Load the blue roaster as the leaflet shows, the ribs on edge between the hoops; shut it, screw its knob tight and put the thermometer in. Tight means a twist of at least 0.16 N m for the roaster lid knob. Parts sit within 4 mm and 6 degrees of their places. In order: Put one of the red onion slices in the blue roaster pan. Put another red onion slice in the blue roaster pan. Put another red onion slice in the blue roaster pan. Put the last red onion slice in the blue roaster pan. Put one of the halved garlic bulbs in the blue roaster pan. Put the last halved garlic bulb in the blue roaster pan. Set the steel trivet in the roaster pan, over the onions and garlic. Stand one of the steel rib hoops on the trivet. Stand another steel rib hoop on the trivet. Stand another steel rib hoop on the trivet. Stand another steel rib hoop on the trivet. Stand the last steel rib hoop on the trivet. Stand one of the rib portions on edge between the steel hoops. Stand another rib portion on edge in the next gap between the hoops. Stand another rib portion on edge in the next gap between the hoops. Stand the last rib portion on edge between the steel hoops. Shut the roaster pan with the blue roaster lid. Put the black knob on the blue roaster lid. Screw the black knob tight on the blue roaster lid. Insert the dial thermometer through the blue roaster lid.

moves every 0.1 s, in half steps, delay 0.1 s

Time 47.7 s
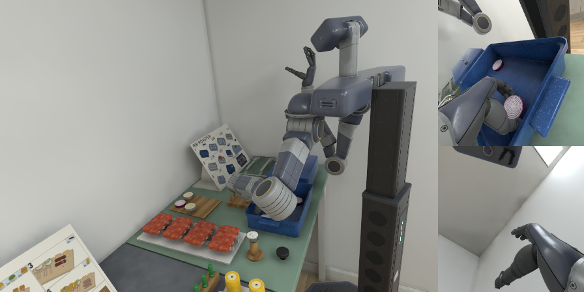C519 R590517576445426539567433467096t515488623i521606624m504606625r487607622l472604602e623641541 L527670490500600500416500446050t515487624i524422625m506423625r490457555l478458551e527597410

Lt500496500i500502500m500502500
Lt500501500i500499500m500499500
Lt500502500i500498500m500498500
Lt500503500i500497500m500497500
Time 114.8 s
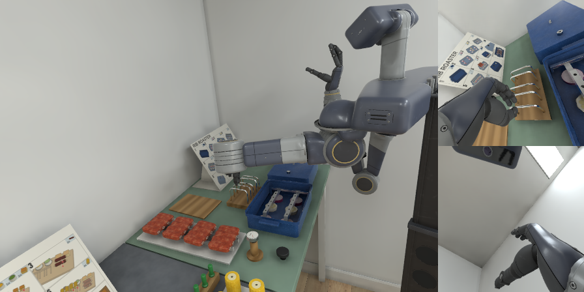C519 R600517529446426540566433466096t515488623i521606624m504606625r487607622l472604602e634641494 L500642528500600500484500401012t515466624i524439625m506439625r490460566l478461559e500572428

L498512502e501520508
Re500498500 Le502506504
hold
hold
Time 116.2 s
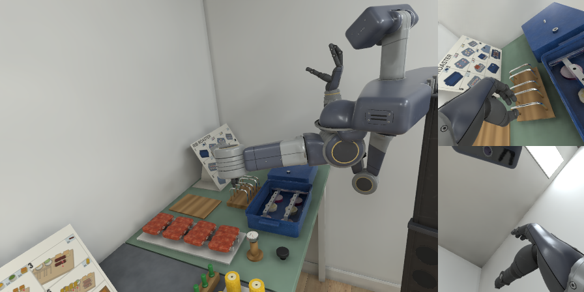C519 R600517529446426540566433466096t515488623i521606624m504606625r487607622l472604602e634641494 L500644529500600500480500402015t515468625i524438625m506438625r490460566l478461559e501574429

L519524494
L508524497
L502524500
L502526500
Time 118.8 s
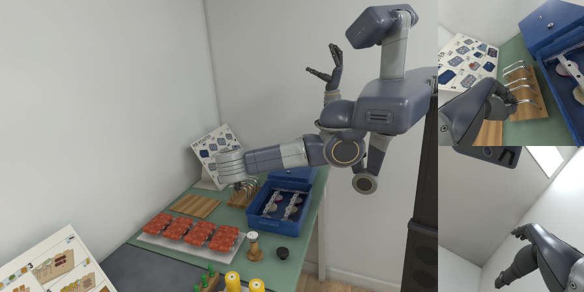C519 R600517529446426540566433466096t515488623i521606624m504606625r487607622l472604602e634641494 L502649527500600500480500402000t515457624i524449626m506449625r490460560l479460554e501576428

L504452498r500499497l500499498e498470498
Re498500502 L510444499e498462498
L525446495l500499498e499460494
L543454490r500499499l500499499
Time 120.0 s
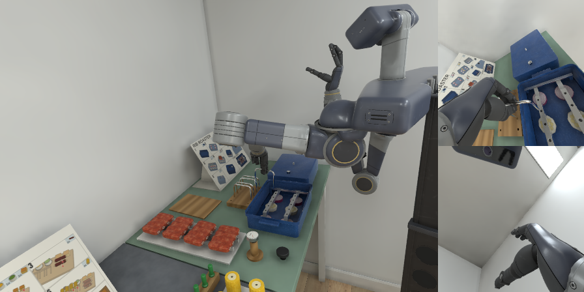C519 R600517529446426540566433466096t515488623i521606624m504606625r487607622l472604602e634641494 L540629520500600500481500402000t515457624i524449626m506449625r490457556l478458551e503548430

L584490483500498500500
L568494487500498500500
L545504491
L525516495
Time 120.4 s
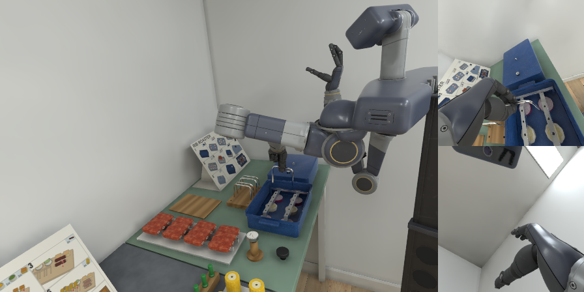C519 R600517529446426540566433466096t515488623i521606624m504606625r487607622l472604602e634641494 L556628517500600501482501402000t515457624i524449626m506449625r490457556l478458551e504547436

L510518497
L504510498
hold
hold
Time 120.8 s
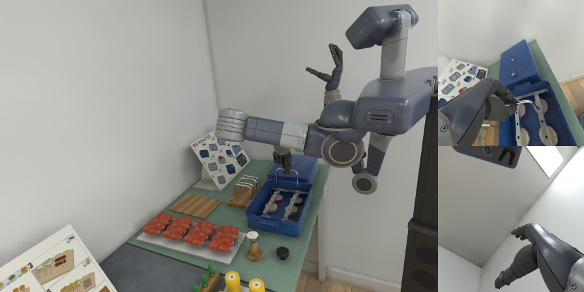C519 R600517529446426540566433466096t515488623i521606624m504606625r487607622l472604602e634641494 L558631516500600500483500402000t515457624i524449626m506449625r490457556l478458551e504550437

hold
hold
hold
L500506502500498500500
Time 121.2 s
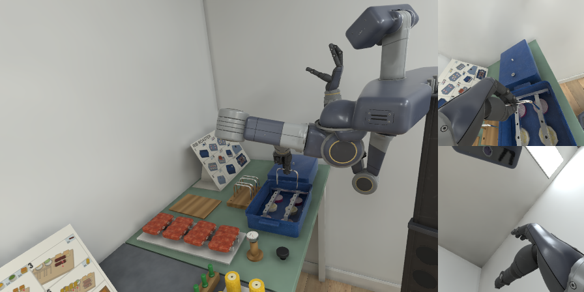C519 R600517529446426540566433466096t515488623i521606624m504606625r487607622l472604602e634641494 L559631516500600500482500402000t515457624i524449626m506449625r490457556l478458551e504550437

L498516504
L497524508e501516514
L499528510500498500500
L499528510
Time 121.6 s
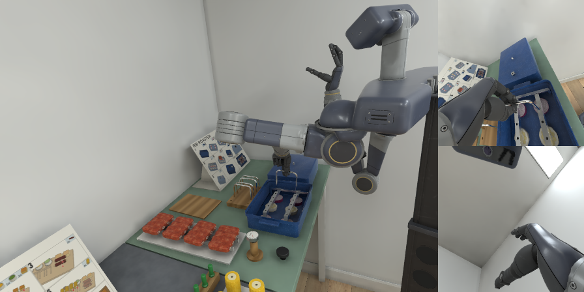C519 R600517529446426540566433466096t515488623i521606624m504606625r487607622l472604602e634641494 L558635518500600500484500401000t515457624i524449626m506449625r490457556l478458551e504553439

L497528508
L499522506
L502514502
L502506498
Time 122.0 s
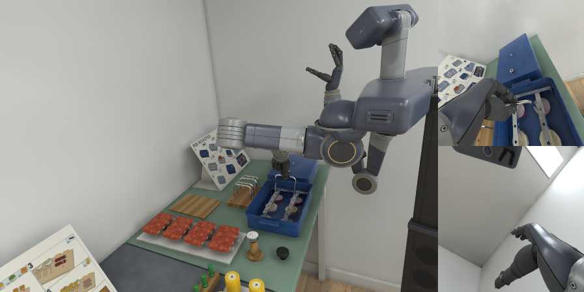C519 R600517529446426540566433466096t515488623i521606624m504606625r487607622l472604602e634641494 L557641520500600500484500401000t515457624i524449626m506449625r490457556l478458551e503558441

L500500498500498502500
hold
hold
L502506498
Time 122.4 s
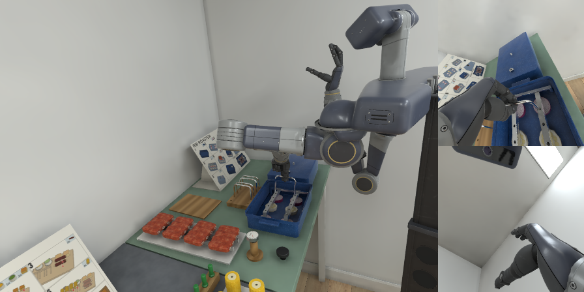C519 R600517529446426540566433466096t515488623i521606624m504606625r487607622l472604602e634641494 L557641520500600500485500401000t515457624i524449626m506449625r490457556l478458551e503559441

L502510498
L502512500
L502512500
L502514498
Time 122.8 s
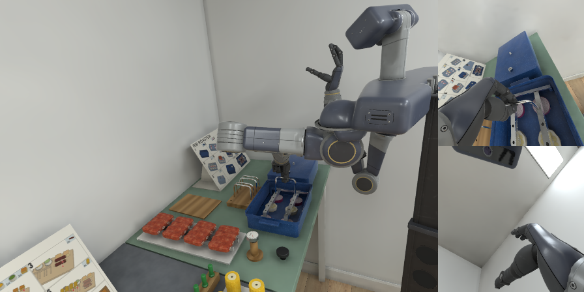C519 R600517529446426540566433466096t515488623i521606624m504606625r487607622l472604602e634641494 L557644520500600500485500401000t515457624i524449626m506449625r490457556l478458551e503561442

L502514498e500506504
L500512498
L502510498
hold
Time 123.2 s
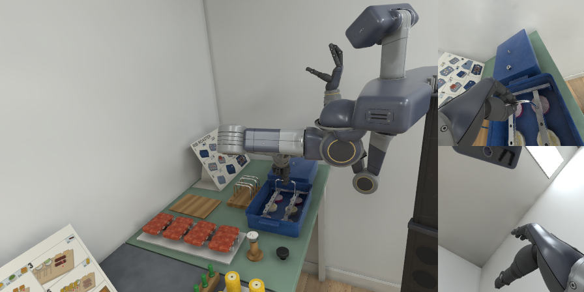C519 R600517529446426540566433466096t515488623i521606624m504606625r487607622l472604602e634641494 L557647520500600500485500401000t515457624i524449625m506449625r490457556l478458551e503563442

hold
hold
L500500496t501494498i499503499m500502499
L499500492t500501500i500497500m501497500r500502504l500500502
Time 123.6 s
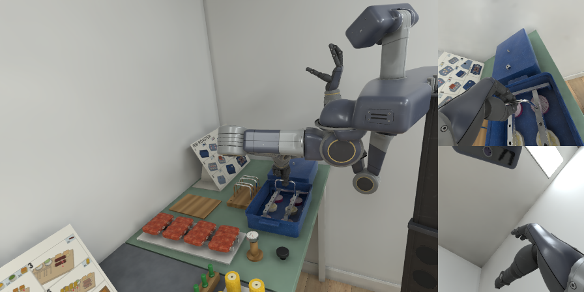C519 R600517529446426540566433466096t515488623i521606624m504606625r487607622l472604602e634641494 L557647520500600500485500401000t515457624i524449625m506449625r490457556l478458551e503564442

L497498490t500509501i501490501m501491501r500504506l501503505
L497498490t500511501i501488501m500490501r500501505l501503507
L499496492t500509500i500493499r500500503
L499494494i499498499m500497500r500500502l500500504
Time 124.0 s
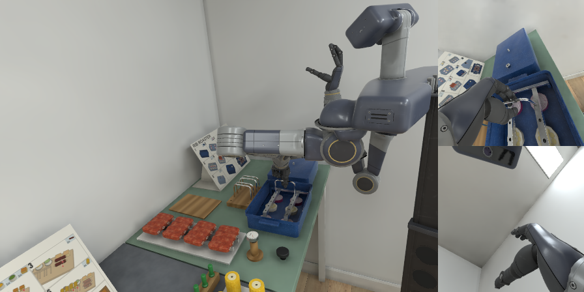C519 R600517529446426540566433466096t515488623i521606624m504606625r487607622l472604602e634641494 L556647518500600500485500401013t515466625i525438626m506439626r490459562l479461558e502563440

L500478496r500501503l500500502
L502462498t500501500r500500502
L500454498r500500502
L498456500e507452495
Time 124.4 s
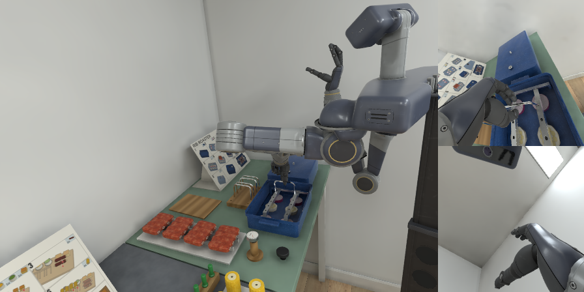C519 R600517529446426540566433466096t515488623i521606624m504606625r487607622l472604602e634641494 L555640517500600500485500401015t515468624i524438625m506438626r490460565l479461560e503557438

L485464507e509456495
L471476513500502498500e505466488
L448488521e503474486
L429496527500502500500
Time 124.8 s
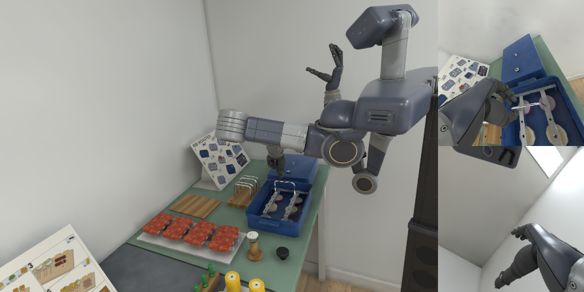C519 R600517529446426540566433466096t515488623i521606624m504606625r487607622l472604602e634641494 L548634520500600500484500401015t515468624i524438625m506438626r490460566l479461560e504549436

L414498533500504502500
L408500537
L406500536500504500500
L408500537
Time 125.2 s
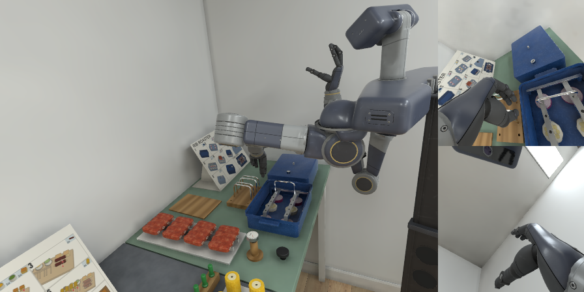C519 R600517529446426540566433466096t515488623i521606624m504606625r487607622l472604602e634641494 L528634529500600500482500402015t515468624i524438625m506438626r490460566l479461560e502556433

L416502534502504500500e494552503
L427508529e499544514
L443524522e500544516
L460538516500502502500e502544516
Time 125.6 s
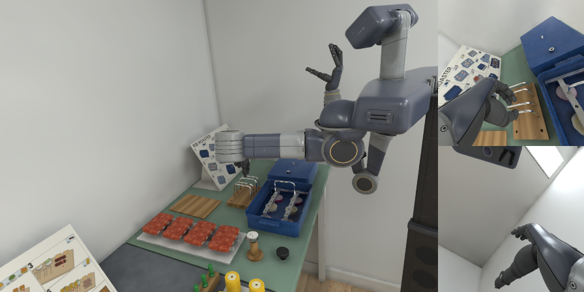C519 R600517529446426540566433466096t515488623i521606624m504606625r487607622l472604602e634641494 L511637535501600500480500402015t515468624i524438625m506438626r490460566l479461560e501567435

L477538510
L491530505
L498514500
L502504498
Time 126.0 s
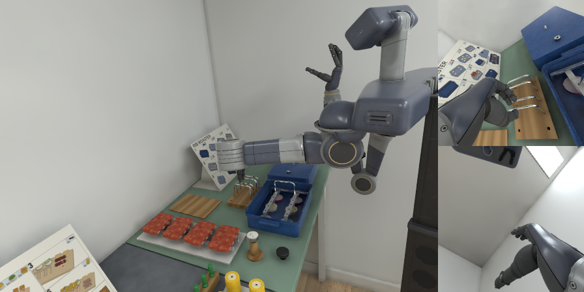C519 R600517529446426540566433466096t515488623i521606624m504606625r487607622l472604602e633642494 L507644537500600500479500402015t515468624i524438625m506438626r490460566l479461560e502573437

hold
hold
L504510496
L507520493
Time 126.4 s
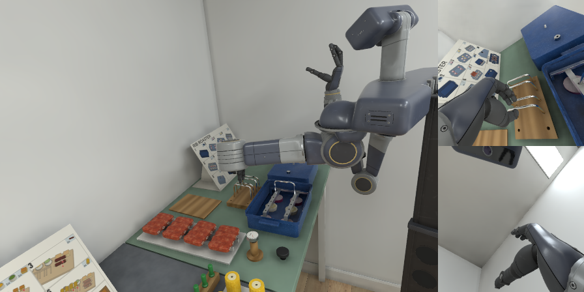C519 R600517529446426540566433466096t515488623i521606624m504606625r487607622l472604602e633642494 L508645537500600500479500402015t515468624i524438625m506438626r490460566l479461560e502573437

L505524494
L502524498
L502526498
L502524498e503510508
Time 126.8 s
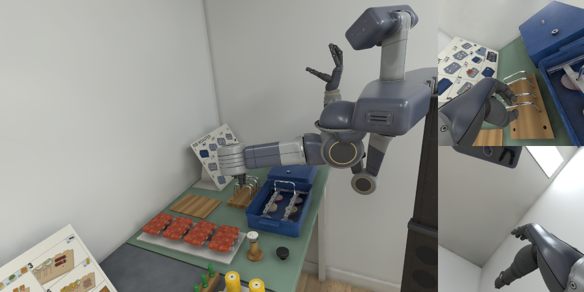C519 R600517529446426540566433466096t515488623i521606624m504606625r487607622l472604602e633642494 L508651536500600500479500402015t515468624i524438625m506438626r490460566l479461560e502577437

L502522500
L502518500
L504510498
hold
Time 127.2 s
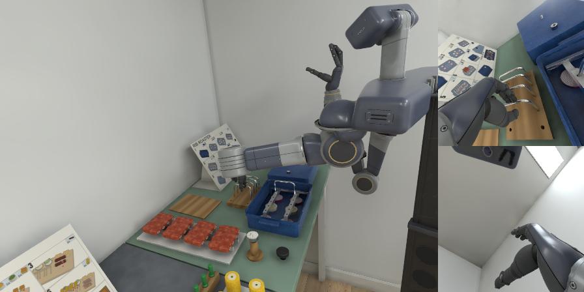C519 R600517529446426540566433466096t515488623i521606624m504606625r487607622l472604602e634641494 L508655536500600500479500402015t515468624i524438625m506439625r490460566l479461560e503579438

hold
Lt500495500i500504500m500505500
hold
Li500505500m500506500
Lt500496500i500505500m500506500
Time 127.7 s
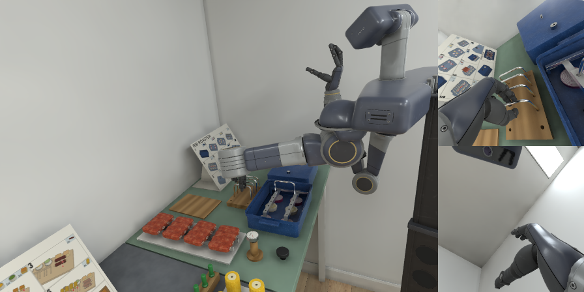C519 R600517529446426540566433466096t515488623i521606624m504606625r487607622l472604602e634641494 L508655536500600500479500402007t515464624i524442625m506443626r490460566l479461560e502579438

Lt500496500i500505500m500506500
Lt500496500i500505500
L500498496t500496500i500504500
L499496494t500498499i500502499m500502499
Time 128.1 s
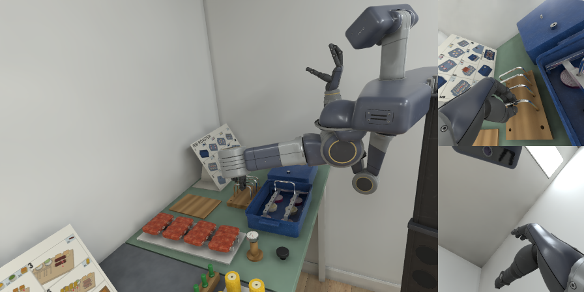C519 R600517529446426540566433466096t515488623i521606624m504606625r487607622l472604602e634641494 L508655536500600500479500402000t515460624i524448626m506449626r490460566l479461560e502579438

L497494492t500493498i499504499m500504498r500499498l500500498
L497490490t501491497i499504498m499505497r500500497l501500497
L499486492t500496499i499502499m500502499r500500497
L500482496t500495499i499502499m499504499r500500497l501500497
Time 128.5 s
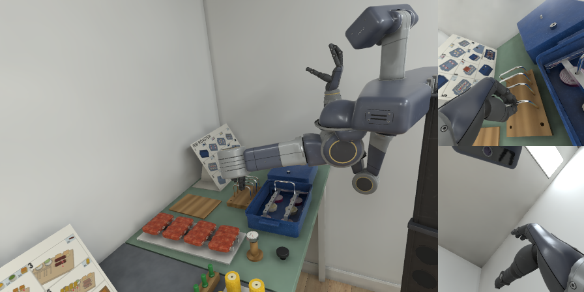C519 R600517529446426540566433466096t515488623i521606624m504606625r487607622l472604602e634641494 L507654534500600500479500402000t515458624i524450625m506450625r490460563l479461558e502578436

L502480500t501492497i499504499m500504498r500500497
L504478500r500500497l500500498
L504472498m500506497r500500497l500500498
L502462498l500499498
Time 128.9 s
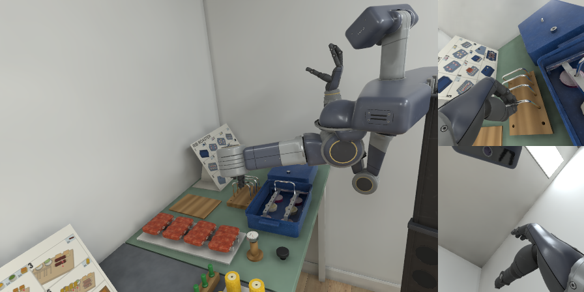C519 R600517529446426540566433466096t515488623i521606624m504606625r487607622l472604602e634641494 L507650534500600500479500402000t515458624i524449625m507450625r490460560l479461555e501575435

L502452498m499505498r500499498l500499498e498468500
Re498500502 L507446495l500499498
L518448486r500499498
L533452473500498500500r499499499l500499499
